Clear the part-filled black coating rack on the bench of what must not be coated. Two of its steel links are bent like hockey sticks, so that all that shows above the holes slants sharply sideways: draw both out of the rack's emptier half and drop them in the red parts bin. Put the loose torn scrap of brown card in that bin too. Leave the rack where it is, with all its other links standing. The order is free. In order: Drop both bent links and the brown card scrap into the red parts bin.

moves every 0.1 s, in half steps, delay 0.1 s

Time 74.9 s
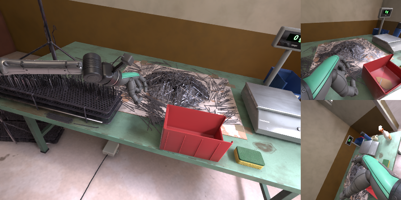C537 R561488308463507593589531534096t515488623i521606624m504606625r487607622l472604602e585551224 L501589372558581489473506404024t517480606i516425608m507456574r490460566l479461560e387546322

L392498523496496499500e424476470
L393496525498496499500e430474466
L393498527498496499500
L393506525
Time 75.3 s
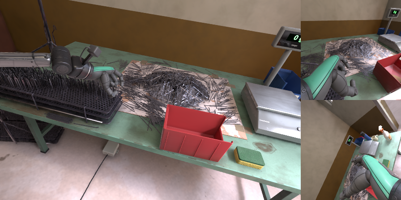C537 R561488308463507593589531533096t515488623i521606624m504606625r487607622l472604602e585551224 L478588377559580489476504403024t517480606i516425608m507456574r490460566l479461560e370541316

L395514525496498499500
L403524523
L417530521
L434532517
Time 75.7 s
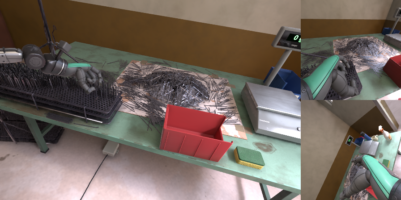C537 R561488308463507593589531534096t515488623i521606624m504606625r487607622l472604602e585551224 L454591383560579488478502402024t517480606i516425608m507456574r490460566l479461560e359538307

L450528513
L473516507
L490504502
hold
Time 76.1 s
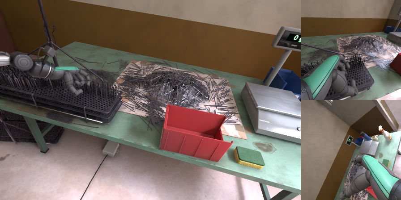C537 R561488308463507593589531533096t515488623i521606624m504606625r487607622l472604602e585551224 L445596385560579488478502403024t517480606i516425608m507456574r490460566l479461560e357538305

L500500500500498500500
hold
hold
L517518502t500498500i500503499
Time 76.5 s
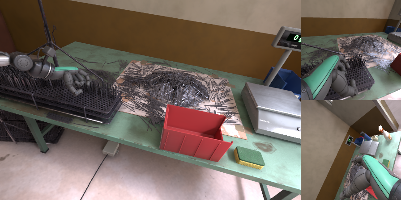C537 R561488308463507593589531533096t515488623i521606624m504606625r487607622l472604602e585550224 L445596385560579488479502402024t517480606i516425608m507456574r490460566l479461560e357538305

L534536504t501493500i501509500e524510521
L544548501t501491501i501506500
L539544500500498502500t500497499i501503499m500500499r500500499l500500499
L532538498t499502500i500502500m499500500r499500500l500501500
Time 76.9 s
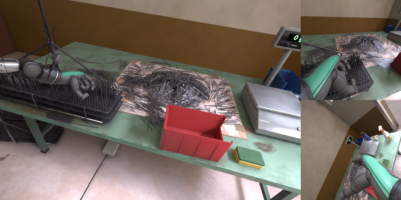C537 R561488308463507593589531533096t515488623i521606624m504606625r487607622l472604602e585551224 L452604386560579488478502402014t517474607i517432608m507456574r490460566l479461560e362542309

L522526498t500501500i500505500
L510516498t500499501i500504501
Lt501496500
Lt500495500i500502500r501500500
